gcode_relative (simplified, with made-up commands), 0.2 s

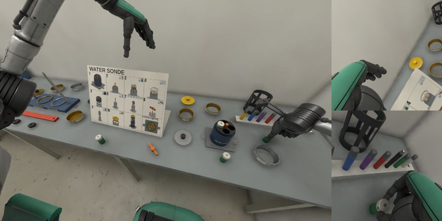R 507 -363 50, -1 0 -100, 70 -71 0, 11, tips 15 28 124, 15 64 125, 7 44 72, -10 40 64, -22 40 58. L 549 209 362, 0 0 -100, -87 50 0, 96, tips 15 12 123, 21 -106 124, 4 -106 125, -13 -107 122, -28 -104 102. Base. Head 13 38. Camera 141 19 491, 68 18 -71, 22 -97 -3

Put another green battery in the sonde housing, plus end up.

T1 G91 G1 X-1.4 Y6.4 Z19.0 A0.0 B0.0 C2.0 S0.0
T1 M100 (thumb) 0.0 3.6 -0.7
T1 M100 (index) 0.5 -2.8 -1.1
T1 M100 (middle) 0.0 0.2 -1.4
T1 M100 (ring) 0.0 0.0 -1.5
